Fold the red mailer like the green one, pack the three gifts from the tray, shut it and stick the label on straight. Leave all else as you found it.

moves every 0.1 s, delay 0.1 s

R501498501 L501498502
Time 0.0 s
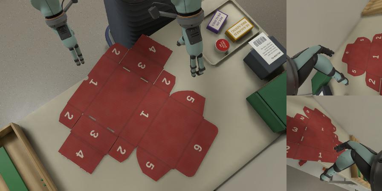C573 R448704348500600500540500408080t513490603i518589604m503590605e380634408 L535666323500600500460500592081t513510603i518411604m503411605e572660390

B500497501
B498491502
R499499501 B497482505
B495472508
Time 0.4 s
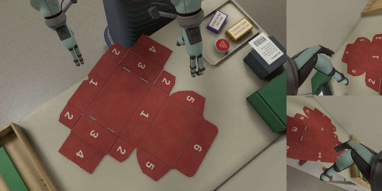C573 R447703348500600501541501409080t513490603i518589604m503590605e378634407 L535666323500600500459499591081t513510603i518411604m503411605e570660390

B494464510
B493456511
L497499500 B492450513
B491445515
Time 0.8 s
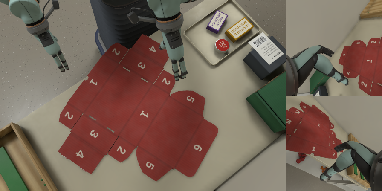C573 R433703341500600500544500410080t513490603i518589604m503590605e365634400 L521666319500600500456500590081t513510603i518411604m503411605e557660388

B490440516
B490437517
B490435518
B489435518
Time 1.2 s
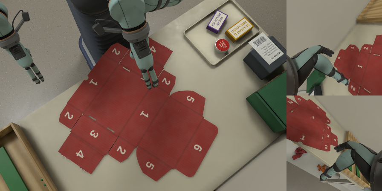C573 R412704331500600501548500412080t513490603i518589604m503590605e342634386 L501666313500600500452500588081t513510603i518411604m503411605e535660383

B489436517
B490438516
B491442516
B492447515
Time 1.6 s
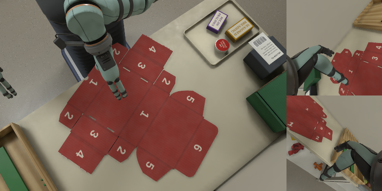C573 R391704318500600501553500415080t513490603i518589604m503590605e318634370 L481666305500600500447500585081t513510603i518411604m503411605e511660378

R502498502 B492453513
B493459511
B495467508
B496476506
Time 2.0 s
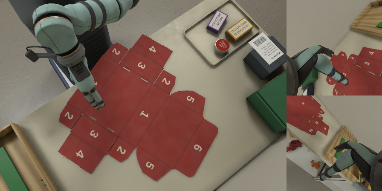C573 R377704309500600501556500417080t513490603i518589604m503590605e301634356 L467666299500600500444500583081t513510603i518411604m503411605e493660373

B497486504
B499494502
hold
hold
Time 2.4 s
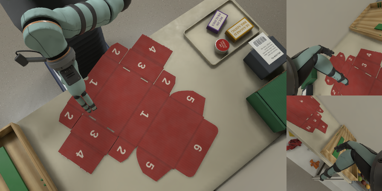C573 R373704306500600501557500418080t513490603i518589604m503590605e295634352 L464666298500600500443500582081t513510603i518411604m503411605e487661371

hold
hold
hold
hold
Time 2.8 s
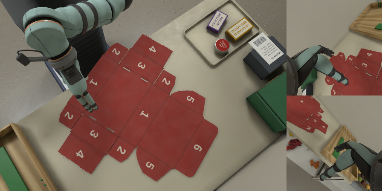C573 R373704306500600501557500418080t513490603i518589604m503590605e295634352 L464666298500600500443500582081t513510603i518411604m503411605e487660370

hold
hold
Lm500501500
Li498500500m500513500
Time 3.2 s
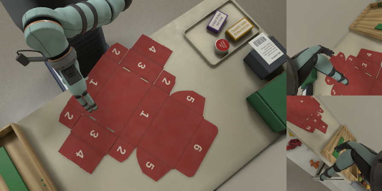C573 R373704306500600501557501418080t513490603i518589604m503590605e295634352 L464666298500600500443500582081t513510603i518411604m503411605e487660370

Li497500500m500540488
Li496500500m501547471
Li497500500m502537460
Li498500500m502517468
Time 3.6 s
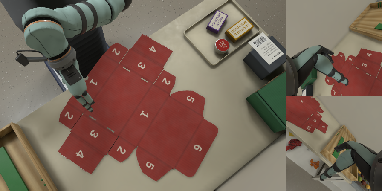C573 R373704306500600501557500418080t513490603i518589604m503590605e295634352 L464666298500600500443500582066t513510603i514411604m504454587e487660370

hold
hold
Lm500500498
Rm500499500
Ri498500500m500487500
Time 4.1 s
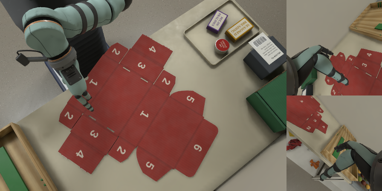C573 R373704306500600501557501418080t513490603i518589604m503590605e295634352 L464666298500600500443500582061t513511603i513411604m505463563e487660370

Ri497500500m500460488
Ri496500500m501453471
Rm502463460
Ri498500500m502483468
